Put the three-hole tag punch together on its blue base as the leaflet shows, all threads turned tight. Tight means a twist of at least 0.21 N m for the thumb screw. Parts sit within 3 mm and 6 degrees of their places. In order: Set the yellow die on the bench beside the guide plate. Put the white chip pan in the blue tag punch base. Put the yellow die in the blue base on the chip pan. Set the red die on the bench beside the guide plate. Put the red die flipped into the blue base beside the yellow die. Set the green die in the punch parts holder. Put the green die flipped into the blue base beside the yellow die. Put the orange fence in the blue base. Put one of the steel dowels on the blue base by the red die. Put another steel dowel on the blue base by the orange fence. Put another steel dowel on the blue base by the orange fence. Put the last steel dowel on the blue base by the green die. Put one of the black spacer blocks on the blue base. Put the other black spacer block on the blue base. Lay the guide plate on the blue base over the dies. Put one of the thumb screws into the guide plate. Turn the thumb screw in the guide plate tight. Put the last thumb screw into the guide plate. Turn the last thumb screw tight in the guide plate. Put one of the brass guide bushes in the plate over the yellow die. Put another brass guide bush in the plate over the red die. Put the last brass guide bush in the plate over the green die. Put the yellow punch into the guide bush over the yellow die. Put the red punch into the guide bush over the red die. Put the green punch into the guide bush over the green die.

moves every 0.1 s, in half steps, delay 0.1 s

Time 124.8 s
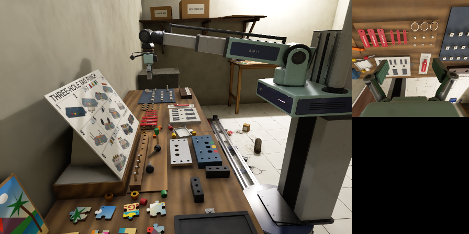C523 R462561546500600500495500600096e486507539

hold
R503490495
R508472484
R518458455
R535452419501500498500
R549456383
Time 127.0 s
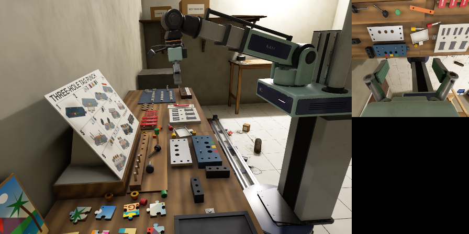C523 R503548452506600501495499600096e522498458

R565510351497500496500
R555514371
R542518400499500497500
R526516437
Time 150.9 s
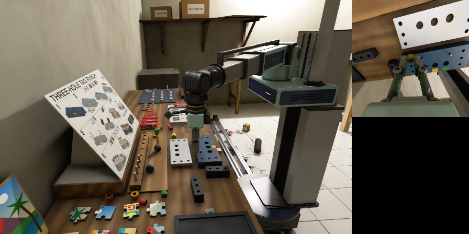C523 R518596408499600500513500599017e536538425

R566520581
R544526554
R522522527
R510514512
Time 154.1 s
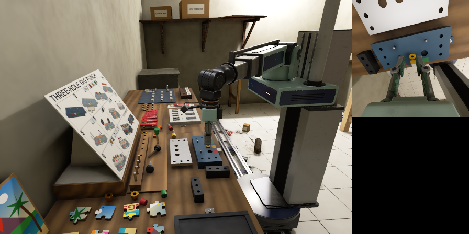C523 R528597422497600500513500599027e548538439

R401480382503512524500
R397490373504514527500
R396496370506514528500
R396500370506514528500
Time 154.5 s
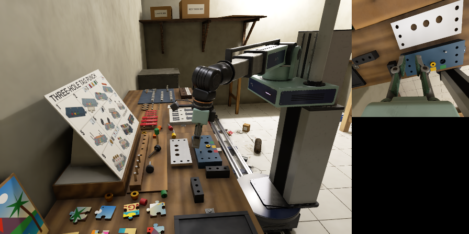C523 R515592405485599503519500598024e540535421

R394504369508514529500
R395508372508514529500
R395512372508512529500
R397520373508512529500
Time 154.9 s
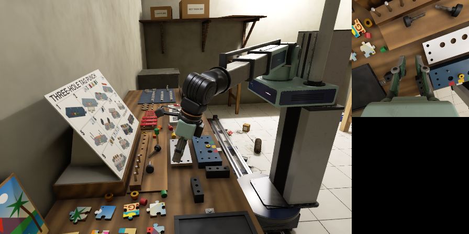C523 R498593385471595509527499596024e531537398

R400530379507512526500
R409542388508512524500
R431552415506510519500
R458554447504506513500
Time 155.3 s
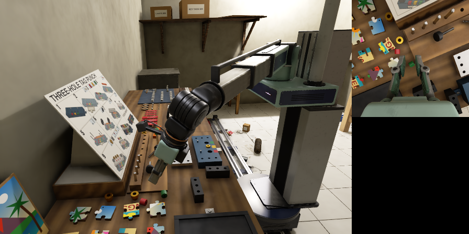C523 R483597365458590515534500594024e522544376

R480540474
hold
hold
hold
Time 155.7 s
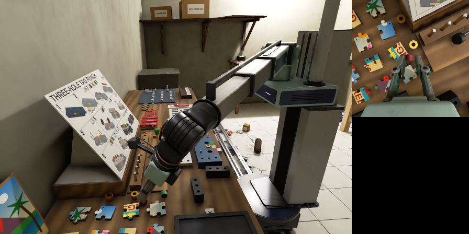C523 R477604358454587518536500593024e518552368

hold
R500506500
R500514500
R500522500
R500528500
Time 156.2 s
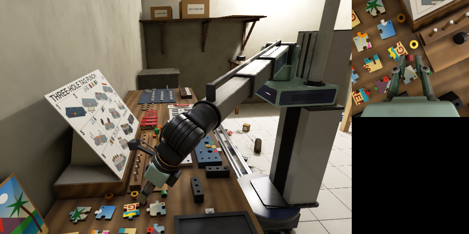C523 R477605358454587518536500593024e519553368

R500526500
R500522500
R500514500
hold
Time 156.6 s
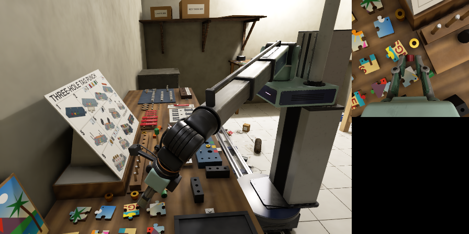C523 R477609358454587518536500593024e518556368

hold
R500500500500500500486
R500500500
hold
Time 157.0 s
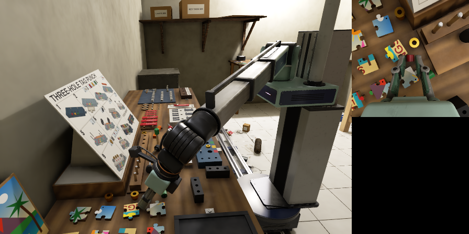C523 R477610358454587518536500593024e518557368

hold
hold
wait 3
R500482500
R502464501
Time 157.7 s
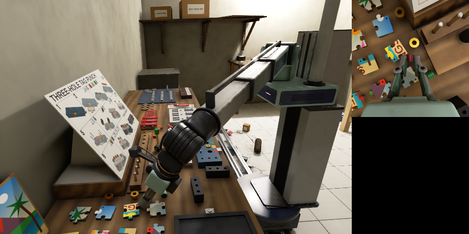C523 R477610358454587518536500593016e518557368

R511446510500496500500
R521440524500490500500
R544448550500476500500
R566464572499466502500
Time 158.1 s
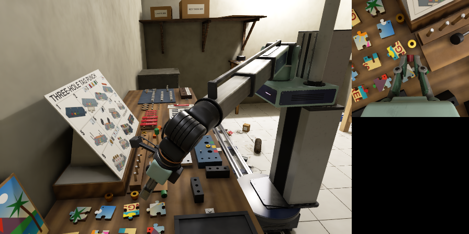C523 R479602360453587517533500594016e520551369

R582484589499456502500
R589498597500452500500
R588512599500450500500
R586524596500452500500
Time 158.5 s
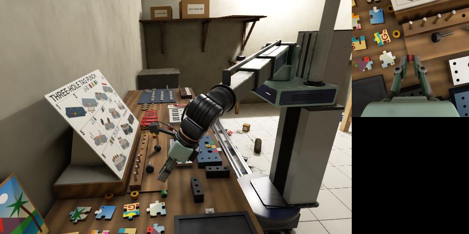C523 R491599374450587505511500599016e533547388

R575540581500458500500
R558548563500466500500
R536548539501478498500
R517542520
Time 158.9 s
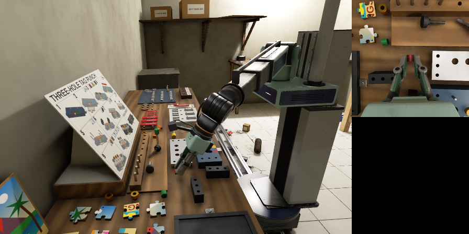C523 R502605386450586494488500599016e545551408

R506526505
R502516501500498500510
R500506500500500500509
hold
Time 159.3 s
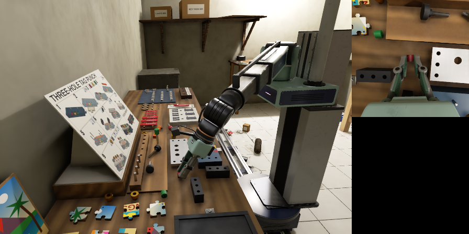C523 R504609388451587493485500599017e547556411

hold
hold
hold
R500482500500500500504
R502466501500500496500
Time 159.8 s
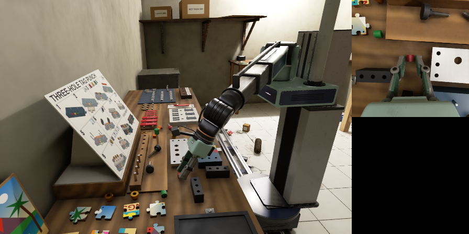C523 R504609388451587493485500599025e547556411

R506458501503500477500
R510462503507500456500
R511482501508498450500
R509502500507498456500
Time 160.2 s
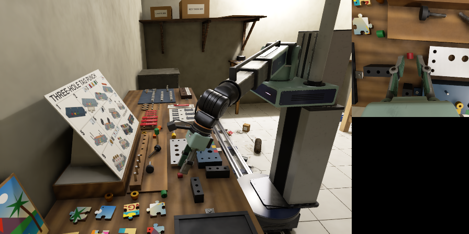C523 R505604388463593495486500599029e543549411

R507510499
R504510500503500486500
hold
hold
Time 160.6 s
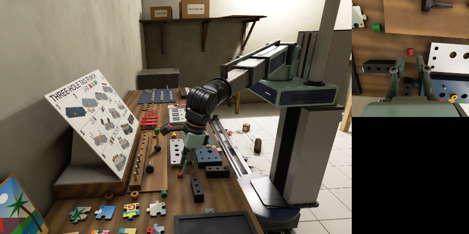C523 R506605388477597497485500599029e535547409

hold
hold
R500506500500502500500
R500514500
R500522500
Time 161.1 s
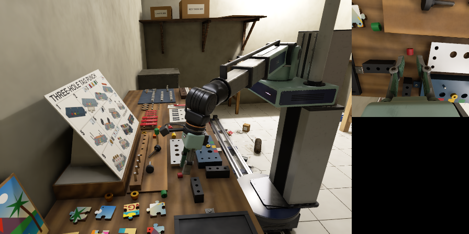C523 R506605388478597497485500599029e535547408

R500528500500502500500
R500526500
R500522500
hold
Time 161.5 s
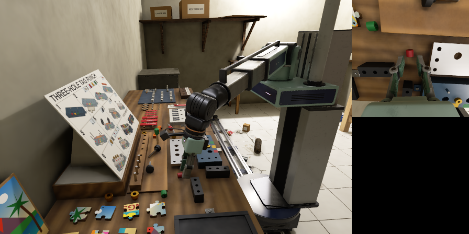C523 R506609388478597497486500599029e535550408

hold
hold
R500500500500500500481
hold
hold
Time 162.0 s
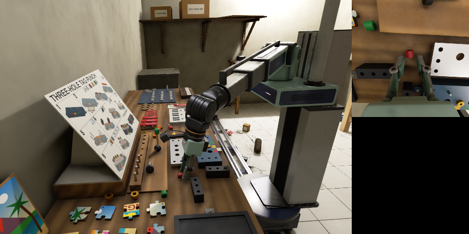C523 R506610388478597497486500599029e535551408

hold
hold
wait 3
R500486500504494502500
R502470501510486503500
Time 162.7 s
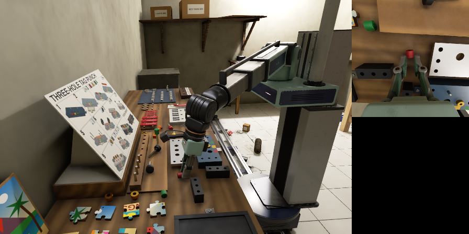C523 R506610388478597497486500599016e535551408

R508456506524468506500
R515450514539450507500
R522452523550434508500
R527456527557428507500
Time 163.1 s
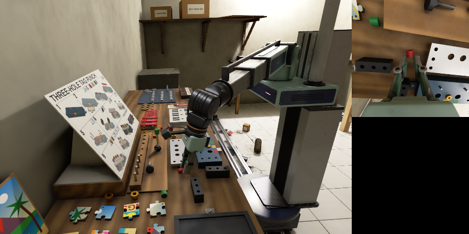C523 R507605389475597504473490596016e537547406

R529466531560428506500
R532472530561430504500
R530478529560434501500
R530482529560436501500
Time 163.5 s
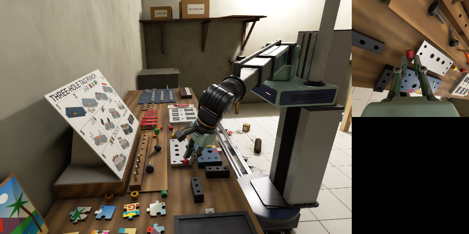C523 R511599393467592522441462571016e545544401

R528486528558442501500
R527490525557444498500
R527492525555450497500
R527492523555452494500
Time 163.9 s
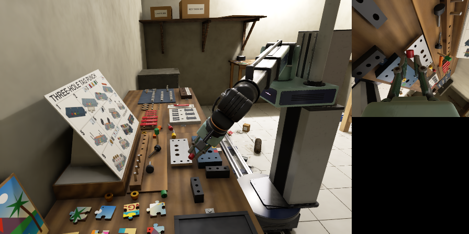C523 R516596398456582537423444532016e554547398

R526494524555454494500
R526494524556454495500
R527496525557456493500
R529496526560456493500
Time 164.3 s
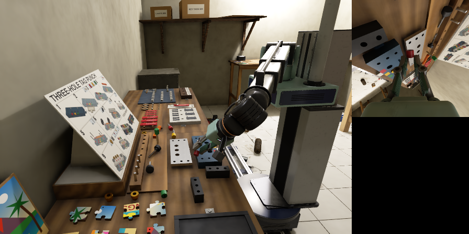C523 R520595402447571547418443494016e562552396

R531498527564458493500
R532502530569458493500
R535502532573458493500
R539504533577460490500
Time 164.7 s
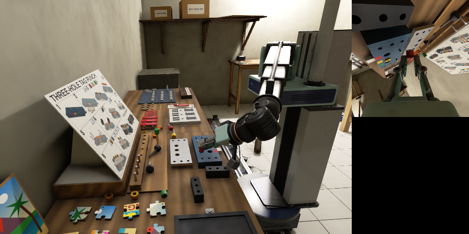C523 R524595406437555555422454457016e571559396

R541508534581462490500
R539516533579466491500
R530522524564474493500
R519526516545484496500
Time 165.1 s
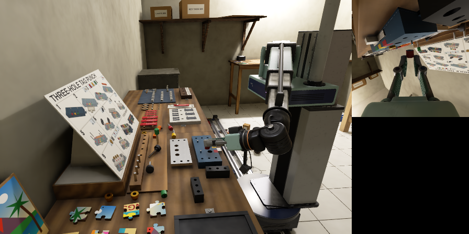C523 R530596411427533559433483427016e582570400

R510520507526492498500
hold
hold
hold
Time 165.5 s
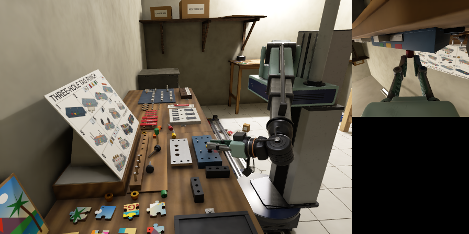C523 R533600413423523560439499421016e586578401

hold
R500506500
R500510500502500501500
R500512500
R500510500
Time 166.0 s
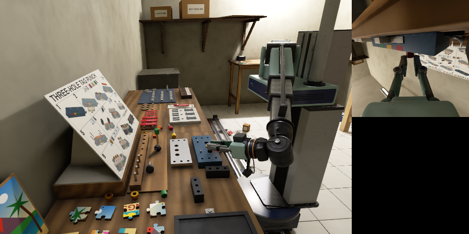C523 R533601413423522560439500421016e586579401

R500508500
R500508500
hold
hold
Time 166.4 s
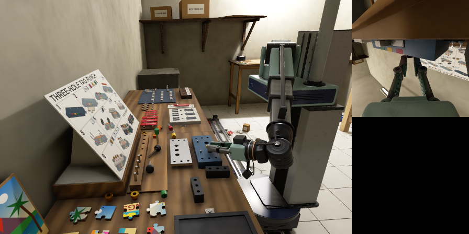C523 R533602413423522560439500421016e586581401

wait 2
R500506500
R500512500
R500514500
R500510500500500500510
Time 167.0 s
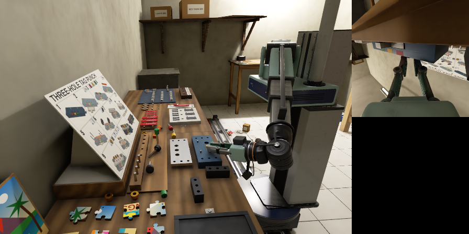C523 R533603413423522560439500421016e586582401

R500504500500500500509
hold
hold
hold
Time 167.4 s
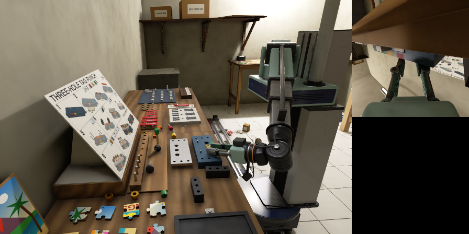C523 R533604413423522560439500421026e586583401

hold
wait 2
R500480500
R500454500
R500424500498500499500
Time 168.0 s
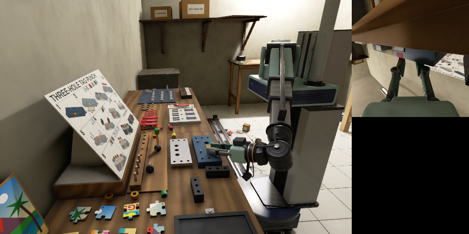C523 R533603413423522560439500421025e586582401

R496408495496504495504
R475420474486512484500
R450444449473522468500
R429470428463530458500
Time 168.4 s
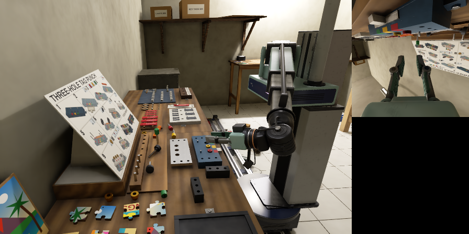C523 R531590412426528561436500423029e584570400

R419488416456534455500
R417498412450536457500
R418504411446536457500
R417508412442538459500
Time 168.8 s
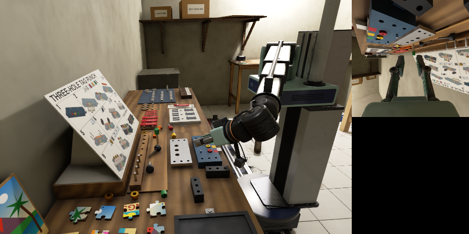C523 R519588399448558563423500436029e564554386

R419512412441538461500
R419516412438538464500
R419520412436538467500
R419526412434536471500
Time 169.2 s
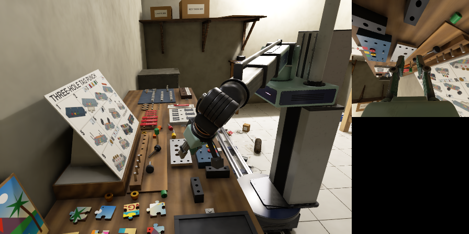C523 R506590385475584548412500453029e538542379

R419534412434536475500
R424548416437536479500
R431560424441534483500
R451564446453526487500
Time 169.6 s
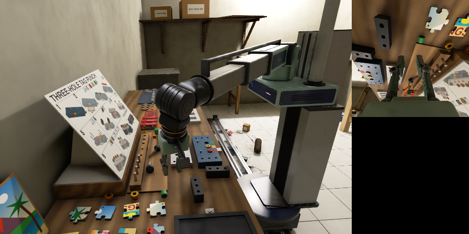C523 R494596371494598519404500472029e516538379

R470560467466518492500
R488542485
hold
hold
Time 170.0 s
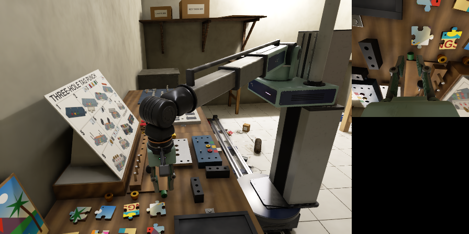C523 R489605366500600501402501482029e506545383

hold
hold
R500506500
R500514500
R499522502
